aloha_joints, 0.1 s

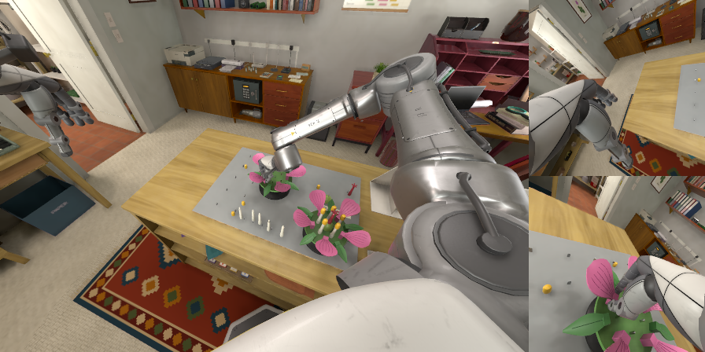R joints 84 65 -108 108 -144 40 -90, 609 -262 109, 5 1 -100, 100 8 5, 3, tips 16 37 134, 17 63 135, 7 48 68, -11 46 60. L joints 78 65 -45 129 73 -99 76, 587 193 483, 0 0 -100, -100 0 0, 104, tips 9 10 133, 25 -112 135, 6 -113 135, -11 -113 131. Torso joints 837. Base. Head -25 47. Camera 128 -33 695, 62 -29 -73, -42 -91 0
[1.369, 1.143, -0.780, 2.254, 1.280, -1.730, 1.323, 1.00, 0.009, 0.010, 0.133, 0.025, -0.112, 0.135, 0.006, -0.113, 0.135, -0.011, -0.113, 0.131, 1.460, 1.135, -1.886, 1.877, -2.512, 0.706, -1.571, 0.03, 0.016, 0.037, 0.134, 0.017, 0.063, 0.135, 0.007, 0.048, 0.068, -0.011, 0.046, 0.060, 0.837, 0.000, 0.000, 0.000, -0.432, 0.818]

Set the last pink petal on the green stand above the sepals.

[1.370, 1.140, -0.782, 2.251, 1.279, -1.730, 1.321, 1.00, 0.009, 0.010, 0.133, 0.025, -0.112, 0.135, 0.006, -0.113, 0.135, -0.011, -0.113, 0.131, 1.440, 1.124, -1.882, 1.865, -2.530, 0.703, -1.562, 0.00, 0.019, 0.066, 0.121, 0.022, 0.034, 0.121, 0.007, 0.048, 0.069, -0.011, 0.046, 0.061, 0.836, 0.000, 0.000, 0.000, -0.433, 0.818]
